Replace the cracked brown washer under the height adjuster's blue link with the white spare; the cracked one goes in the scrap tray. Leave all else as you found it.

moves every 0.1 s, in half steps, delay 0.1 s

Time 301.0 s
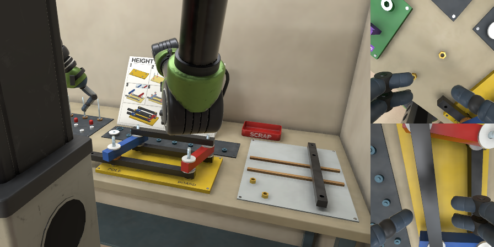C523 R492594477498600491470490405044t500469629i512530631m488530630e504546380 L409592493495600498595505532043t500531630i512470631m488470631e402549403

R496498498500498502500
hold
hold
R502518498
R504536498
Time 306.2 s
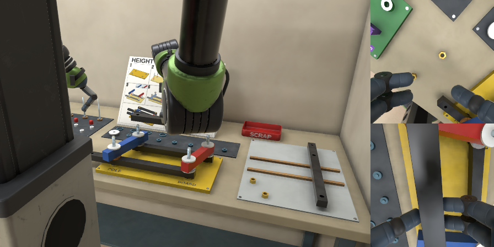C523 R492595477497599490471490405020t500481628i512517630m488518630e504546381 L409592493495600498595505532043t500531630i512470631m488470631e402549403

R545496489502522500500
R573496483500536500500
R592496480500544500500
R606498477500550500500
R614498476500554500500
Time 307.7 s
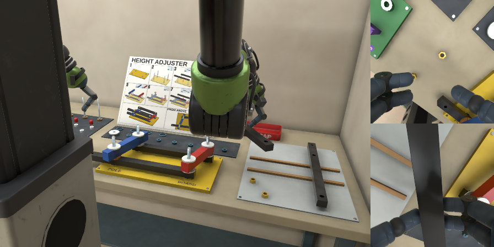C523 R549595467490599498405490470020t500481628i512517630m488517630e517547379 L409592493495600498595505532043t500531630i512470631m488470631e402549403

R618496476500556500500 L521500489500512500500
R616502476500556500500 L544502479500524500500
R612514476500554498500 L570504467500540502500
R604530477498550498500 L593504458500552502500
R583552482498540498500 L610506452500560502500
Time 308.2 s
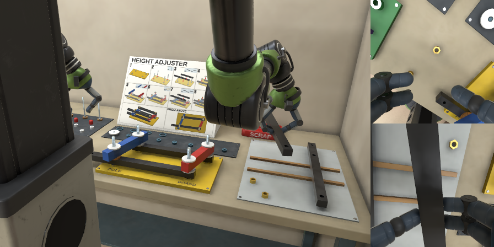C523 R573595462490599501401489509020t500481628i512517630m488517630e526544384 L415592491495600499598505521043t500531630i512470631m488470631e403549402

R559572486500530500500 L618506448500564502500
R533592490 L620506448500564502500
R514600495 L618506448500566502500
R502590498500502498500 L612506450500562500500
R498572498 L601506455500556500500
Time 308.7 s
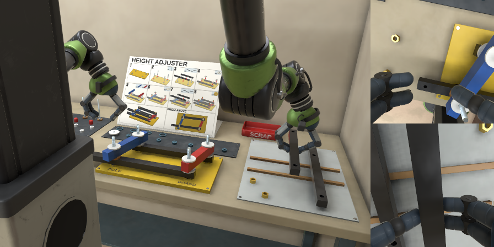C523 R585611460490599502405489529020t500481628i512517630m488517630e532540389 L438593481492600502597508477043t500531630i512470631m488470631e408550400

R496554498 L583504464500544500500
R496538498 L560504472500534500500
R498522498 L535502482
L515500489500510498500
hold
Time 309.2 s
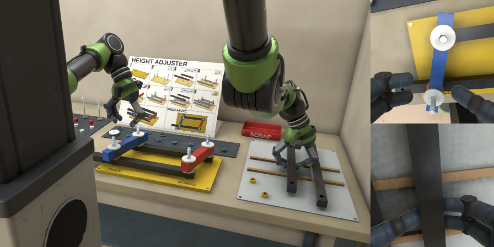C523 R585623460490599502405490529020t500481628i512517630m488517630e534538392 L455595474492600505585509449043t500531630i512470631m488470631e412549401

hold
hold
hold
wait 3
L496500500
hold
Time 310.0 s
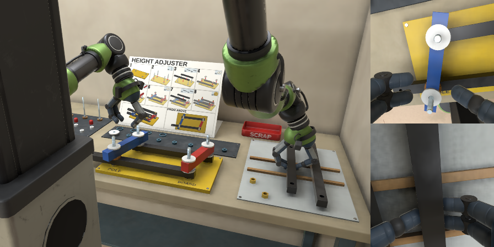C523 R585623460490600502405490529020t500481628i512517630m488517630e534538392 L456595474493600505584508447043t500531630i512470631m488470631e412549401

hold
L498498498
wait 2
R498500498t500505498i500495498m500496499
R498496498t500500499i500499500m500499500 L500502498500500502500
R498480498t500498500i500501500m500501500 L500524498
R498462498t500498500i500503500m500503500 L500550498
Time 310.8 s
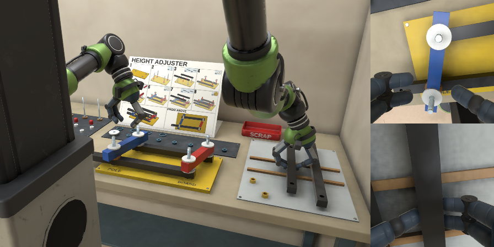C523 R585623460490600502405490529022t500479628i512518630m488518630e534538392 L455595474493600505584509447043t500531630i512470631m488470631e412549401

R500438500t500497500i500504500m500504500 L498574498
R498426500t500492500i500510500m500509500 L496586498
R498432500i500508500 L496578498
R498446498t500495501i500506500 L498562498t500495500i500505500m500504500
R498466498 L498536498m500505500
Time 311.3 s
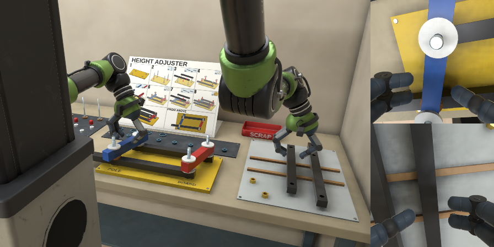C523 R585612460491600503405490529039t500471629i512527631m488527630e532540389 L455610474492600504584509447043t500531630i512470631m488471631e412549401

Lt500494500i500506500m500505500
Lt500494500i500506500m500505500
L500500498t500494500i500506500m500505500
Lt500494500i500506500m500505500
Lt500494500i500506500m500505500
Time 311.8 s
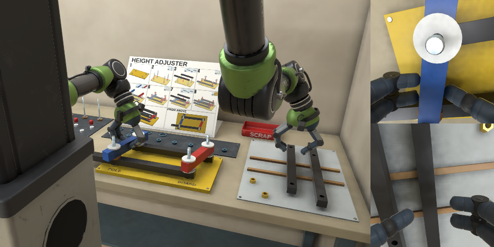C523 R585609460490600502405490529041t500470629i512528631m488528630e532541388 L455613474492600504584509447025t500521630i512479631m488478631e412549401

Lt500499500i500501500m500505500
Lt500497498i500503498m500502499
Lt500492495i500506496m500505497
Lt500487492i500509495m500508495
Lt500487492i500510495
R496496498500498500500t500496501i500504501m500505501 Lm500509496
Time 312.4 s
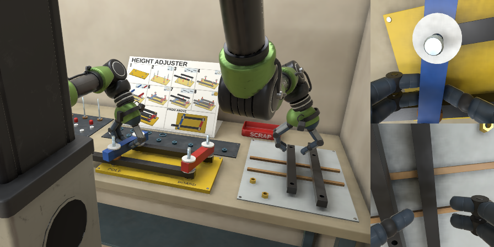C523 R585609460490600502405490529041t500470629i512528631m488528630e532541388 L455613474492600504584509447020t500518629i512481630m488481630e412549401

R482484493500488498500t500495502i500505502m500505502 L498494498
R463470483500476496500 L498488498
R438452474500460494500m500502501 L498484498t500489494
R418438466500446494500 L498480498
R402434461500434494500 L498476498
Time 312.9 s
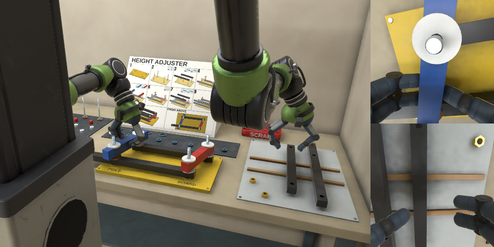C523 R579604457492600501401492515050t500466631i512533632m488533632e528544383 L455612474492600505584509447019t500518628i512481630m488481630e412549400

R393436458500426494500 L498470498
R383448458500422494500 L498466500
R379460459502418496500 L500466500
R380474462502420498500 L500468500
R390486466502426500500 L500468498
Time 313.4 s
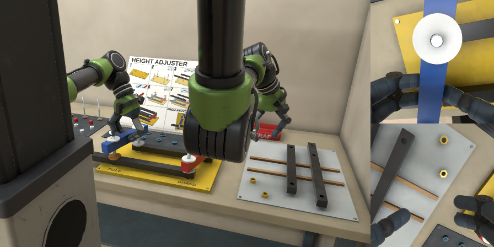C523 R557593449497600499407497463051t500466631i512533633m488533632e515550365 L455606474492600505584509447019t500518629i512481630m488481630e412549400

R410494474500440500500 L500466498
R433498479500456500500 L500466498
R461498487500474502500 L500466500
R480500493 L500468500
L498468498
